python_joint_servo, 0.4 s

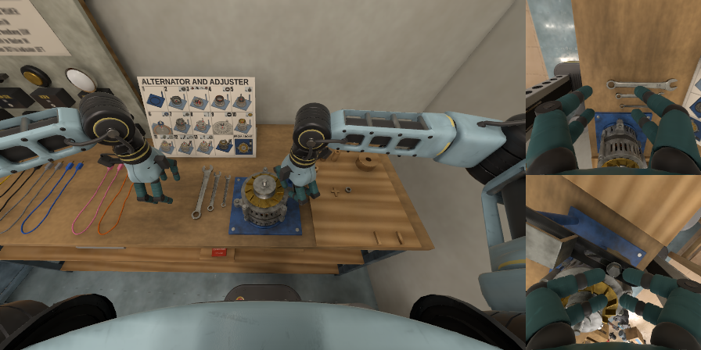R joints 91 38 -95 117 -90 84 48, 390 -83 134, -1 3 -100, -86 -51 0, 18, tips 19 -16 109, 19 18 109, -19 15 108, -19 -15 108. L joints 108 73 -108 128 -86 86 54, 379 260 163, 0 0 -100, 100 0 0, 55, tips 19 35 132, 19 -36 131, -19 -35 131, -19 35 131. Torso joints 740. Base. Head 0 54. Camera 126 1 578, 58 0 -81, 0 -100 0
right.servo_j([1.589, 0.662, -1.657, 2.036, -1.574, 1.468, 0.840])
right.gripper.move(0.018)
right.move_thumb(0.019, -0.016, 0.109)
right.move_index(0.019, 0.018, 0.109)
right.move_middle(-0.019, 0.015, 0.108)
right.move_ring(-0.019, -0.015, 0.108)
left.servo_j([1.884, 1.266, -1.877, 2.233, -1.507, 1.505, 0.947])
left.gripper.move(0.055)
left.move_thumb(0.019, 0.035, 0.132)
left.move_index(0.019, -0.036, 0.131)
left.move_middle(-0.019, -0.035, 0.131)
left.move_ring(-0.019, 0.035, 0.131)
torso.move(0.740)
base.move(0.000, 0.000, 0.000)
head.move(0.001, 0.950)

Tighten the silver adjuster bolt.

right.servo_j([1.588, 0.676, -1.652, 2.053, -1.563, 1.485, 0.451])
right.gripper.move(0.017)
right.move_thumb(0.019, -0.017, 0.109)
right.move_index(0.019, 0.017, 0.109)
right.move_middle(-0.019, 0.016, 0.109)
right.move_ring(-0.019, -0.017, 0.109)
left.move_thumb(0.019, 0.036, 0.131)
left.move_index(0.019, -0.035, 0.131)
left.move_ring(-0.019, 0.034, 0.131)
head.move(0.000, 0.950)
